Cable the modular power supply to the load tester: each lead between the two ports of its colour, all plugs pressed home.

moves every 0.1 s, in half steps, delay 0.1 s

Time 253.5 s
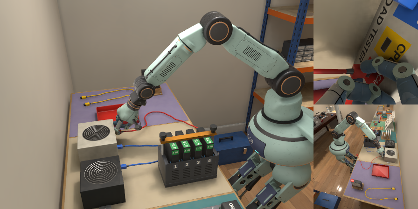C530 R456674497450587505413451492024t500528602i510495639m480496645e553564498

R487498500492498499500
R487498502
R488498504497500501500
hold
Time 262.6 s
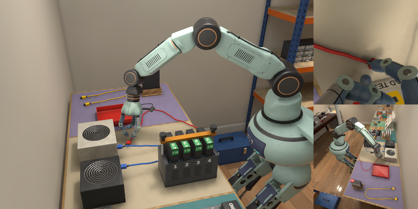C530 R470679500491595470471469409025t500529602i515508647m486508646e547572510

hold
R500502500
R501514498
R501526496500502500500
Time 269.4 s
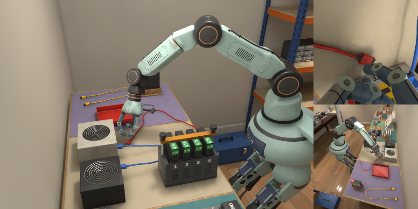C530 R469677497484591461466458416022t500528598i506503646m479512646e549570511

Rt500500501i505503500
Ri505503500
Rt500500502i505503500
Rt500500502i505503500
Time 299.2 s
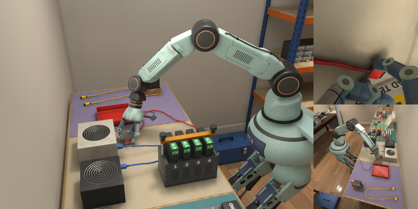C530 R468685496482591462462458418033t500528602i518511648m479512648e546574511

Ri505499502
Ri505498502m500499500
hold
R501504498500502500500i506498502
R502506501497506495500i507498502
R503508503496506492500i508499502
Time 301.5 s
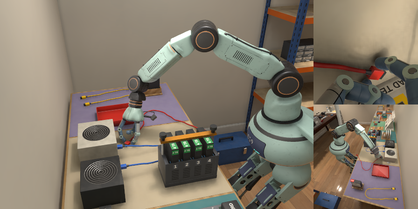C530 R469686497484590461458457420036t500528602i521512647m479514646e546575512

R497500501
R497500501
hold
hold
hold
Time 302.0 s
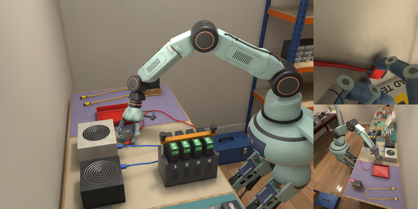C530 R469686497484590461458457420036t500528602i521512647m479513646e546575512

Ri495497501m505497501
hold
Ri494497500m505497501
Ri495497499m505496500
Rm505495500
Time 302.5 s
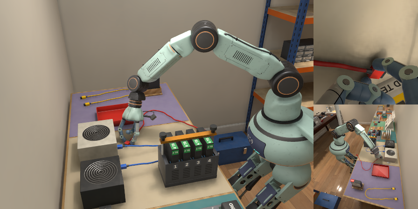C530 R468685497483590461458457420030t500528602i516509647m482511648e546575512

Ri496498499m506494499
Ri494497498m507493498
Ri492497498m509492496
Ri491497497m510492495
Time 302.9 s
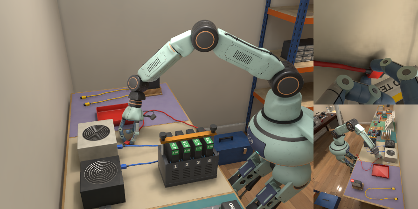C530 R468685497483590461458457420027t500528602i515507647m482510649e546575512

Ri491498497m510492495
Ri491499496
Ri491500496
Ri502504499m506495496
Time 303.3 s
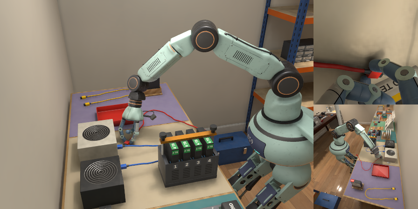C530 R468685497483590460458457420026t500528602i513506647m482509649e546575512

Ri503505499m504496497
Ri504505499m502497497
Ri505504499m500498499
R502502501i507504501m497499501
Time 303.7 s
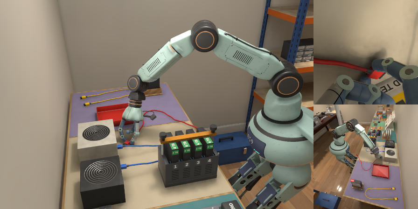C530 R468685497483590461458457420029t500528602i518511646m483509647e546575512

Ri506501501m496500502
Ri501499501
Ri498497501m496500502
Rm496500502
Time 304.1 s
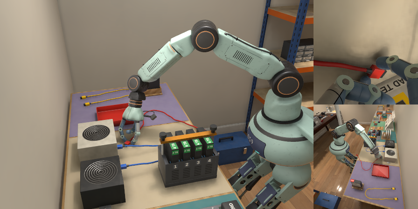C530 R469685497483590461458457420033t500528602i523512647m482510648e546575512

hold
Rm495500502
Rm494501503
Rm493501503
Rm492502503
R498500499m490503502
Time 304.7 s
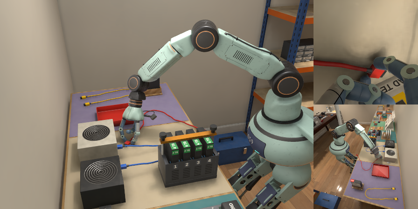C530 R469685497483590461458457420031t500528602i521510648m483509649e546574512

R498496499503500499500m489503502
R499496497509500497500m491503501
R499498496516502495500m499501499
R499502496513502498500i500501499m504500498
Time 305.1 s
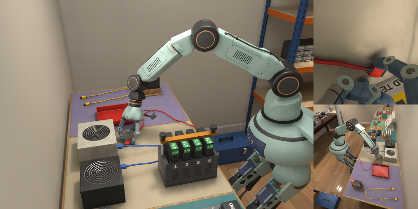C530 R469685497485592465458462418038t500528602i521510648m472512651e546574510

R499504497m505500498
Ri501502499m504500498
R500502500m503501498
Rm503500498
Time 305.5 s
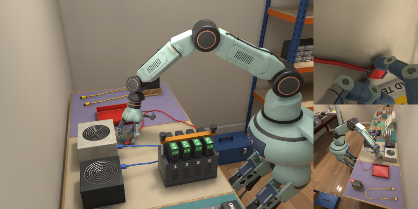C530 R469685497485594469457466417036t500528602i521511647m477513648e546574509

hold
Rm500499499
R501498503
Rm499500500
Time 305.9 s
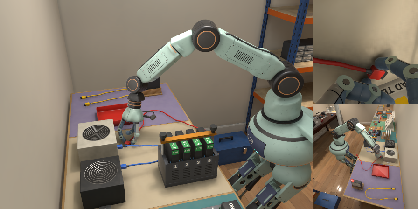C530 R469685497485594469457466417035t500528602i521512647m479512646e547573509

R502498501
hold
hold
hold
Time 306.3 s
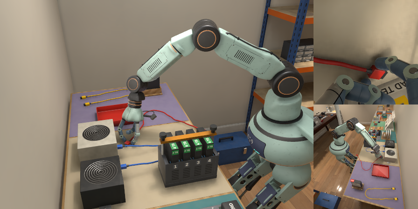C530 R469685497485594469457466417035t500528602i521512647m479512647e547573509

hold
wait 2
Ri495497500m505497500
hold
Ri496498500
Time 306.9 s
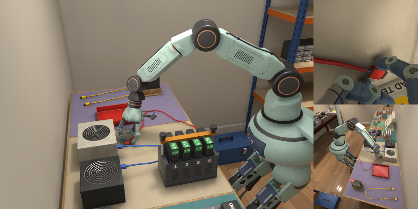C530 R469685497485594469457466417033t500528602i520511647m480511647e547573509

Rm502499500
hold
hold
hold
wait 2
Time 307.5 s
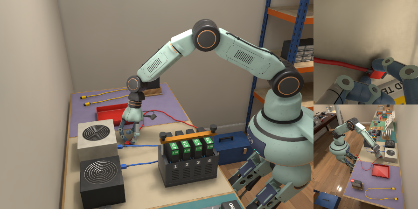C530 R469685497485594469457466417029t500528602i517510647m483510647e547573509

hold
hold
R500502500
hold
R500502500
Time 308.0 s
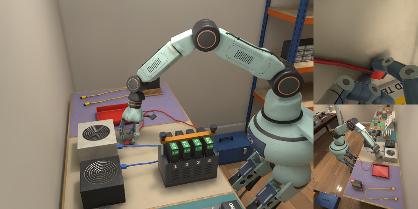C530 R469685497485594469457466417029t500528602i517510647m483510647e547573509

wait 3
Ri494497500m503498500
Rm505497500
hold
Ri494497499m505498500
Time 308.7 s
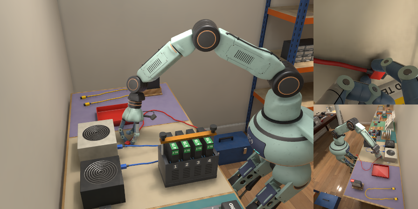C530 R469685497485594469457465417027t500528602i516509648m484509648e547573509

Ri492497498m507498499
Ri491497498m508498499
Ri489497496m510497497
Ri488497495m512496495
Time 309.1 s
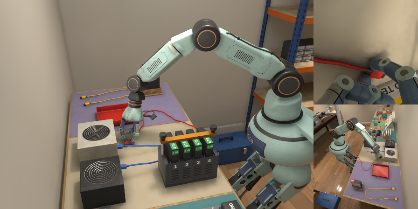C530 R469685497485594469457465417021t500528602i511507647m488508648e547573509

R500504500i494498496
Ri499500498m506497496
Ri502501499m504497497
Ri504502500m502498498
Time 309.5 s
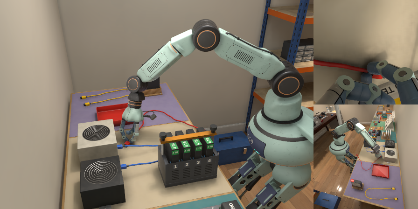C530 R469685497485594469457465417019t500528602i510506646m490507646e547573509

Rt500499498i505503501m500498498
Ri504503502m498498499
Rt500499498m496498500
Rt500500498i505504500m494502500
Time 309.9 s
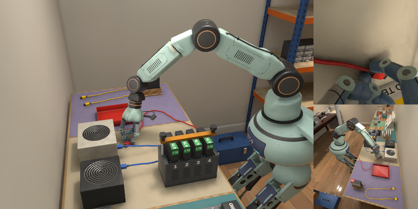C530 R469685497485594469457466417021t500527600i514508646m489505645e547573509

Ri505503499m494504500
Ri505502499m496505500
Rt500500501i506503500m493506502
Ri504502501
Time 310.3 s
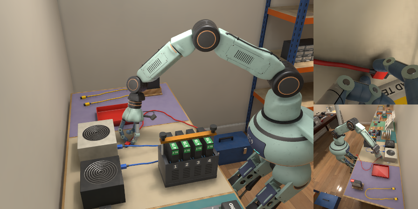C530 R469685497485594469457466417030t500528599i519511646m483509645e547573509

Rt500500502
Rt500501502
Rt500501502
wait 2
R497498495500492500500
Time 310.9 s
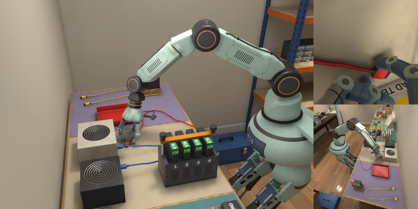C530 R469685497485594469457466417036t500529602i522512646m479512647e547573509

R497496491500488500500
R499498491500492500500
hold
hold
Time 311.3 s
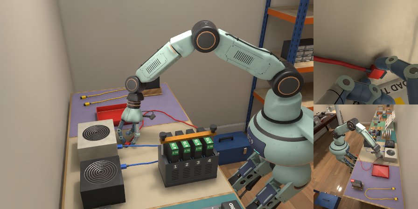C530 R469685495487594468462466414036t500529602i522512646m479512647e546574509

hold
R498502499
hold
hold
hold
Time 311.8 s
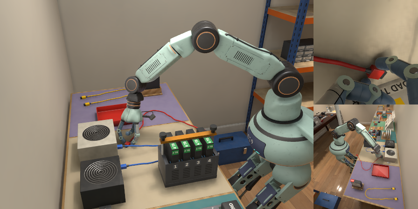C530 R469685495487594468462466414036t500529602i522512646m479512647e546574509

Ri495497501m506497500
hold
Ri495497500m506497500
Ri494497499m504497499
Ri494497499m504498499
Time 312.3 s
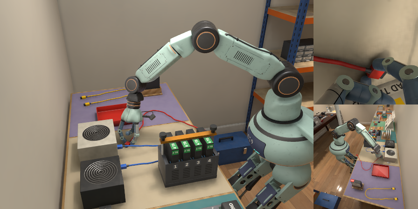C530 R469685495487594468462466414029t500529602i517510647m484509647e546574509

Ri493497499m506496499
Ri492497498m507497498
Ri491497497m508497498
Ri489496496m510497497
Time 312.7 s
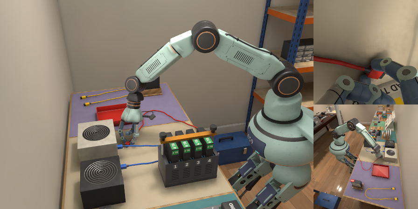C530 R469685495487594468462465414027t500529602i516508648m484508648e546574509

Ri488496494m511498496
Ri488497495m512498495
hold
hold
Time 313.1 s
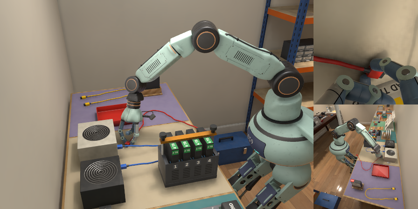C530 R468685495487594468462465414026t500529602i516507648m485508648e546574509

hold
R500500500
hold
hold
Ri489495494m511495494
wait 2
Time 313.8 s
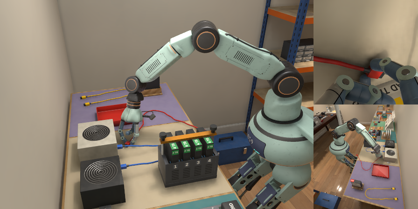C530 R469685495487594468462466414025t500529602i516506647m485506647e546574509

Ri489498496m511498496
Ri489499496m511499496
hold
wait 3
R501480503500502500500
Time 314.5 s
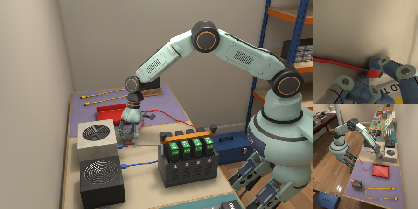C530 R469685495487594468462466414024t500529602i516505647m485505647e546574509

R504462508500506500500
R504464508500522500500
R502480507500540500500
R500486506500550500500
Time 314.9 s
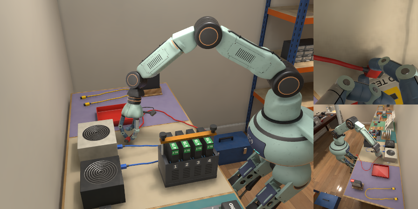C530 R469679497483594470452465419024t500529602i516505647m485505647e550568508

R500488506500552500500
R497488508499552502500
R496488507499554502500
R494490506500554500500
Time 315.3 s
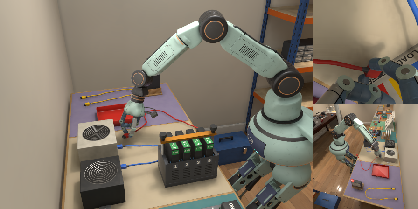C530 R468676499472594479424465445024t500529602i516505647m485505647e553562506

R491492503500552500500
R489492501499546502500
R487494500499536502500
R482496498500522500500
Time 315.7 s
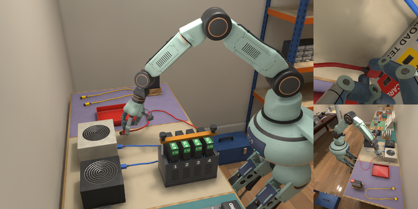C530 R466674500466593490410464475025t500529602i516505647m485505647e554561504

R477498499502510501500
hold
R496500501
hold
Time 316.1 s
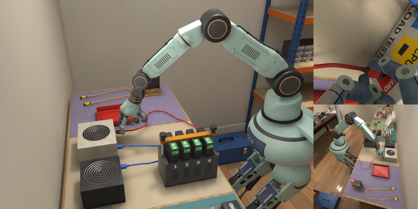C530 R463674500465593494408464482024t500529602i516505647m485505647e553563503

hold
R498500499498506499500
R494500498498510499500
R494500498
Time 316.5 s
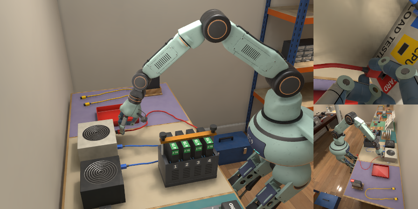C530 R462674500465593494408464484025t500529602i516504647m485505647e553563503

R494500498
R494500498
R494500498
R492500499501500504500
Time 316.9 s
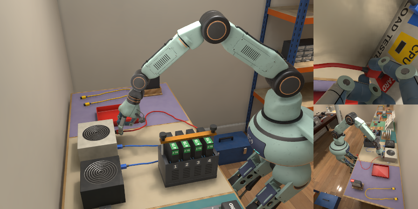C530 R461674499465594494408465486024t500529602i516504647m485505647e552564502

R492500499500500506500
R494500498498500506500
hold
R496500501
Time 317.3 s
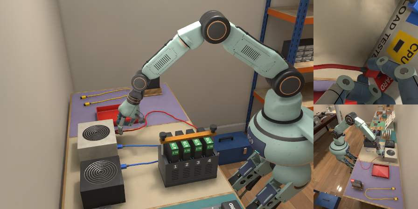C530 R460674499462592494409461486024t500529602i515502646m484503647e553564503

hold
hold
R494498498
R495496496
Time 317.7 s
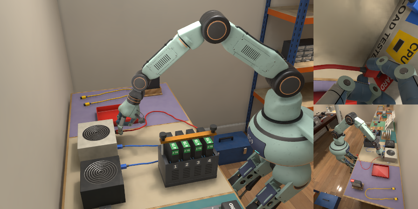C530 R460674499462592494409461486024t500529602i515501646m484503647e553564503

hold
hold
hold
hold
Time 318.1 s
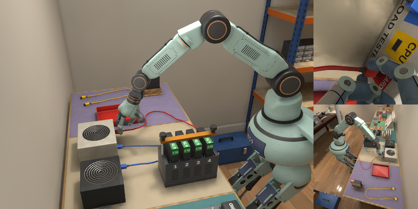C530 R460674499462592494409461486024t500529602i515501646m484503646e553563502

Rt500499499i481497491m519496491
hold
R496500499i482497491
Rt500500501i483499491m519498491
hold
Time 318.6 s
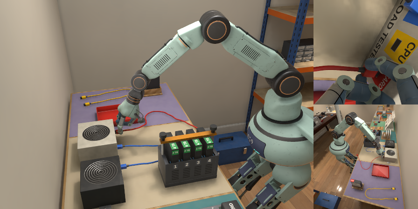C530 R459674499462592494409461486022t500528601i514499645m484501646e553564502

Ri483500492
hold
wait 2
R496500499499500502500
R494500498499502504500
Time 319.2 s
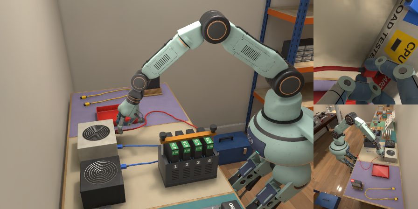C530 R459674499462592494409461486022t500528602i514499644m484501646e553564502

R492500497499502504500
R491500497501502504500
Ri483502493m519501492
R494500498499500502500
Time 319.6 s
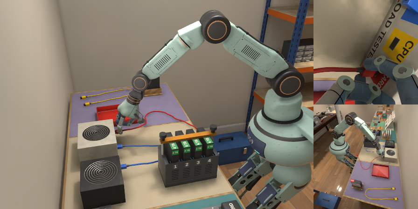C530 R459673499459591494410459487023t500528602i513497643m484499645e553563502

hold
hold
Ri485502495m514503498
Ri477498486m523497487
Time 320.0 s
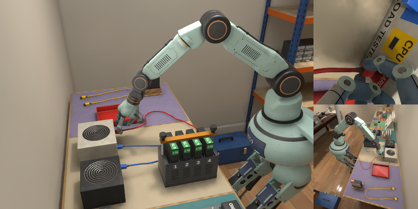C530 R459673499459591494410458487023t500528602i513497643m483499645e553563502

hold
Ri479499487m524497486
Rm524499488
Ri479501488
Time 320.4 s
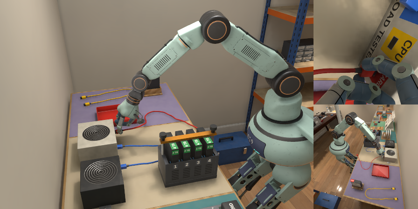C530 R458673499459591494410458487023t500528602i513495642m483497644e553563502

hold
hold
hold
R495502496499500502500
R491502495499502504500
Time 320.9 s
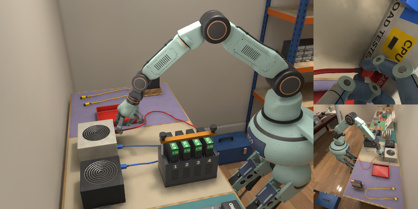C530 R458673498458591494410458488023t500528602i513495642m483497644e553564502

R489502494499504504500
R487504494499504504500
R489504496499502504500
hold
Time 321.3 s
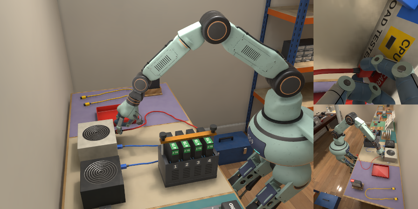C530 R457674498456590494411456490024t500528602i513492640m483494643e552564502

R491502495
hold
hold
R493502496506500502500
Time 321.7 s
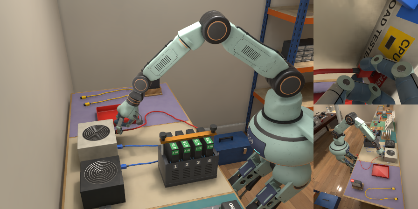C530 R457674498456589494411455490025t500528602i512492640m483494643e552564502

R494502494509500503500
hold
hold
hold
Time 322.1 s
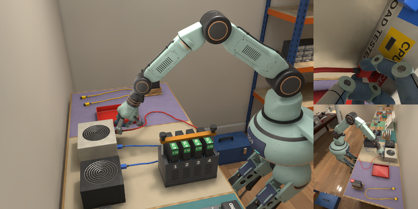C530 R457674498455589498412455488024t500528602i512492640m483493642e553564501

hold
Ri477501485m525502488
Ri476501485m526501486
hold
R495502496m526502487
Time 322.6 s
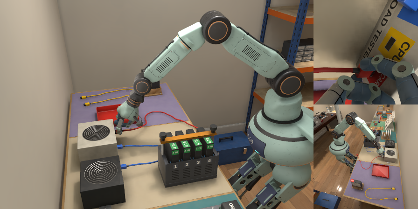C530 R457674498455589498412455488025t500528602i513492640m483493641e553564501

hold
Rm526503488
hold
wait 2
R492504499499498502500
